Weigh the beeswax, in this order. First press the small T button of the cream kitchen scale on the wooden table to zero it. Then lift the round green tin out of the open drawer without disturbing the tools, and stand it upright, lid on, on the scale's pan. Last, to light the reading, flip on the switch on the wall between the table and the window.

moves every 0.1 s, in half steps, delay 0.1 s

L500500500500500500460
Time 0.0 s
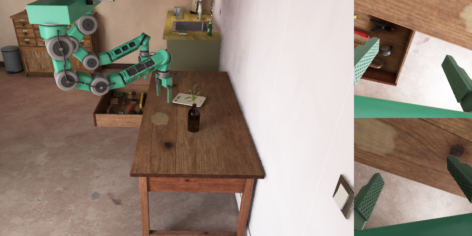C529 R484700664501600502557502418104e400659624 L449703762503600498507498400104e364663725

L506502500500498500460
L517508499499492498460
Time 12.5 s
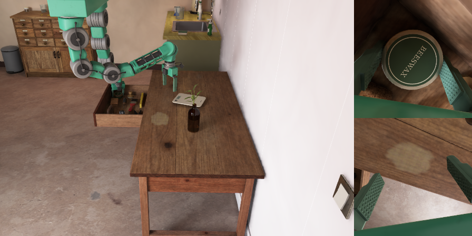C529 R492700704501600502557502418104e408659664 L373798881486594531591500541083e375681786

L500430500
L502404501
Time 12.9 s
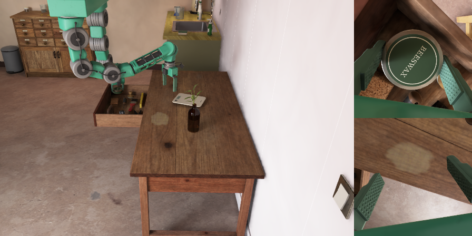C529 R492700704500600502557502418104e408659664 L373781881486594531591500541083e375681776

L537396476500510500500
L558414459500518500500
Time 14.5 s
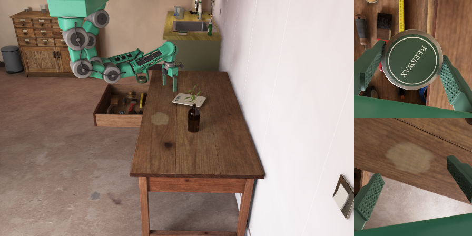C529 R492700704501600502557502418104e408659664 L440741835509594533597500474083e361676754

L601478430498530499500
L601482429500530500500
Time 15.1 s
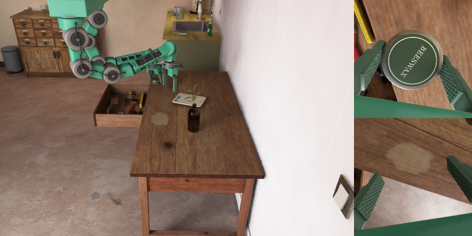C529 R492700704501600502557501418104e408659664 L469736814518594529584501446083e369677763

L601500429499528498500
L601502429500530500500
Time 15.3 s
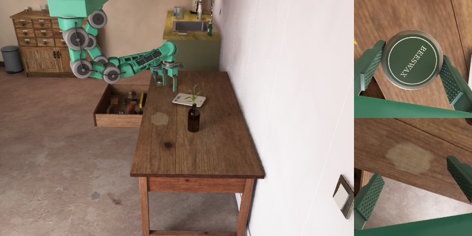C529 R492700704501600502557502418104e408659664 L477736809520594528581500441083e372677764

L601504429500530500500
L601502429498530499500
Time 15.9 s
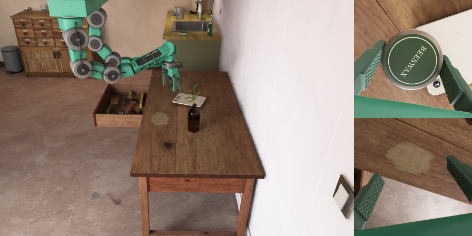C529 R492700704501600502557501418104e408659664 L506737787527594520560500420083e393676767

L599504428501530498500
L594510431498528499500
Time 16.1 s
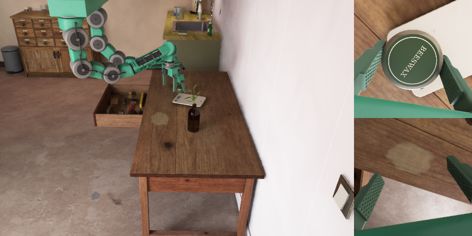C529 R492700704501600502557501418104e408659664 L518738778529594517549501413083e405673765

L588518437498526499500
L569526452500522500500
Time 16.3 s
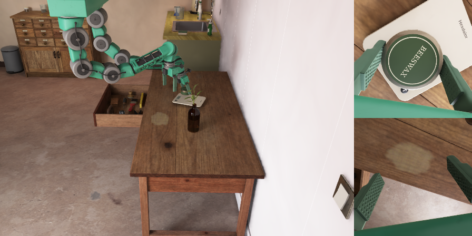C529 R492700704501600502557501418104e408659664 L525739773530594515543500410083e410671765

L545524468501516498500
L522518484499510498500
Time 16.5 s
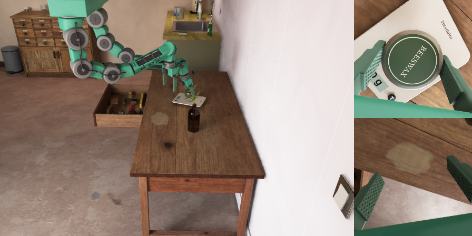C529 R492699704501600502557501418104e408659664 L533742768532594513536501407083e419667763

L506510495498504499500
hold
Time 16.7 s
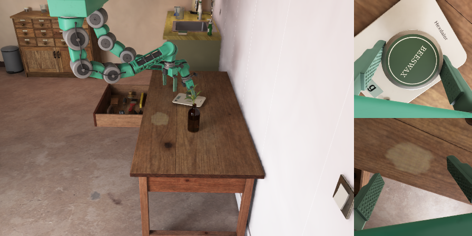C529 R492700704501600502557502418104e408659664 L533743767532594511534500406083e420666763

L501500502
hold
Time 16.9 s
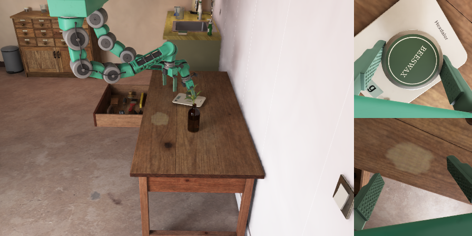C529 R492700704501600502557502418104e408659664 L533743767532594511534500406083e420666763

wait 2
L500504500
L500512500
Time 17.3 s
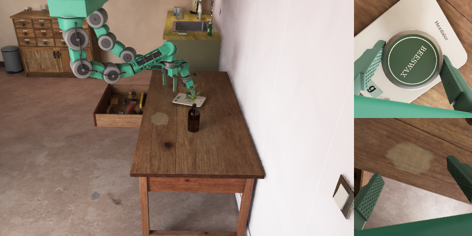C529 R492700704501600502557502418104e408659664 L533743767532594511534500406083e420666763

L500520500
L500522500
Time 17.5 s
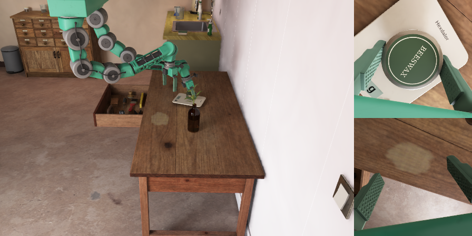C529 R492700704501600502557502418104e408659664 L533745767532594511534500406083e421666763

L500520500
L499518502502500499500
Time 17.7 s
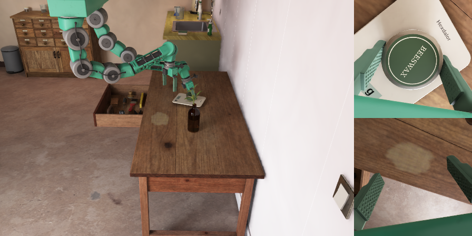C529 R492700704501600502557502418104e408659664 L533747767532594511534500406083e421666763

hold
L500504500
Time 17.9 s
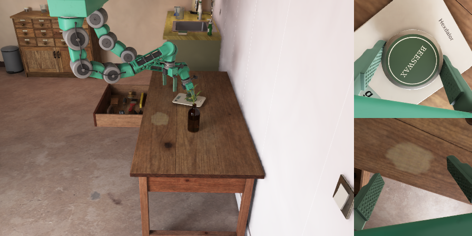C529 R492700704501600502557502418104e408659664 L533748768532594512534500406083e421666763

hold
hold
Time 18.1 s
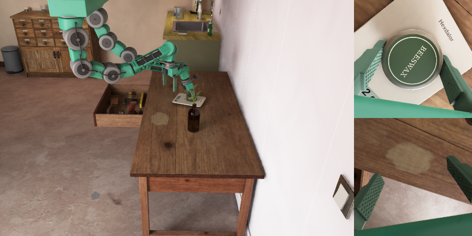C529 R492700704501600502557502418104e408659664 L534748768532594512534500406083e421666763

R500496487499502498460 L498506499500500500521
R497492470497504495460
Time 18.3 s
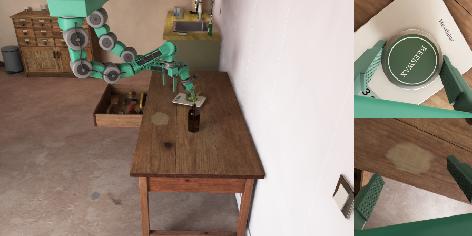C529 R492700704501600502557502418104e408659664 L534748768532594512534500406083e421666763

R495482442494510492460
R492474418491514489500
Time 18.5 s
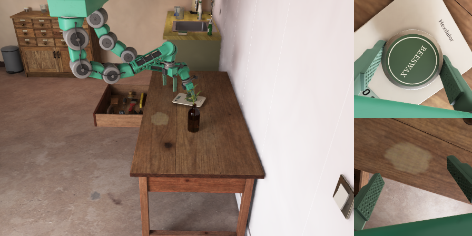C529 R492699702502600502556500417104e407660663 L534748768532594512534500406083e421666763

R490468396488518486460
R489466386486518483460
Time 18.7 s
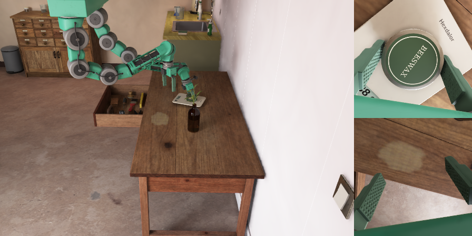C529 R491696692507600498551494414090e401661658 L533749768532594512534500406095e421666763

R489462379485520481460
R489462379485518481460 L500496500
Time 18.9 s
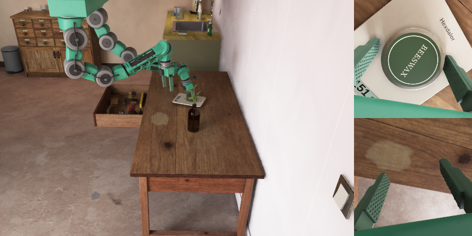C529 R490693683511599494546489412076e399662657 L533749768532594512534500406104e421666763

R489462379484518483460 L500486500
R491462380486520483460 L500468500
